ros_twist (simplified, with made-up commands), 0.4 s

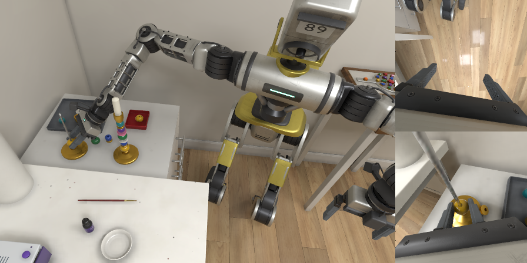R 367 -657 49, 61 -47 -64, -61 -80 0, 33. L 373 265 218, 0 0 -100, 0 100 0, 110. Base. Camera 789 -37 819, -65 -21 -73, -38 92 8

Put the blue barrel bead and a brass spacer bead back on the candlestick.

right_twist: {linear: {x: -0.004, y: 0.001, z: 0.002}, angular: {x: 0.00, y: 0.00, z: 0.00}}
right_gripper: {position: 0.046}
left_twist: {linear: {x: 0.000, y: 0.000, z: 0.000}, angular: {x: 0.00, y: 0.00, z: 0.00}}
left_gripper: {position: 0.110}
cmd_vel: {linear: {x: 0.000, y: 0.000}, angular: {z: 0.000}}
